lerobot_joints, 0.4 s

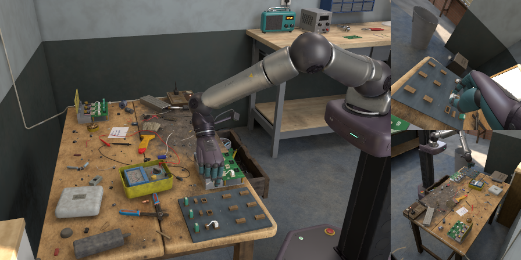R joints -20 68 -47 77 -98 -83 43, 588 44 94, 0 0 -100, 2 100 0, 1, tips 15 36 125, 17 58 126, 7 45 63, -10 42 56, -22 42 51. Torso joints 693. Base. Camera 860 867 714, -22 -86 -46, -97 25 -1
{"j1.pos": -19.8, "j2.pos": 67.9, "j3.pos": -46.9, "j4.pos": 77.4, "j5.pos": -97.5, "j6.pos": -82.8, "j7.pos": 43.3, "grip.pos": 1, "thumb_x.pos": 15.0, "thumb_y.pos": 35.7, "thumb_z.pos": 124.6, "index_x.pos": 16.5, "index_y.pos": 57.8, "index_z.pos": 125.7, "middle_x.pos": 6.6, "middle_y.pos": 44.8, "middle_z.pos": 62.5, "ring_x.pos": -9.7, "ring_y.pos": 42.1, "ring_z.pos": 56.3, "little_x.pos": -21.9, "little_y.pos": 41.8, "little_z.pos": 51.0, "t1.pos": 692.9, "forward.pos": 0.0, "left.pos": 0.0, "turn_left.pos": 0.0}

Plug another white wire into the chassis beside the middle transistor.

{"j1.pos": -11.6, "j2.pos": 65.7, "j3.pos": -49.6, "j4.pos": 87.2, "j5.pos": -101.1, "j6.pos": -87.4, "j7.pos": 29.8, "grip.pos": 0, "thumb_x.pos": 16.0, "thumb_y.pos": 46.2, "thumb_z.pos": 121.6, "index_x.pos": 17.8, "index_y.pos": 48.0, "index_z.pos": 122.5, "middle_x.pos": 6.6, "middle_y.pos": 44.8, "middle_z.pos": 62.4, "ring_x.pos": -9.8, "ring_y.pos": 42.3, "ring_z.pos": 56.2, "little_x.pos": -21.4, "little_y.pos": 41.3, "little_z.pos": 51.2, "t1.pos": 692.9, "forward.pos": 0.0, "left.pos": 0.0, "turn_left.pos": 0.0}
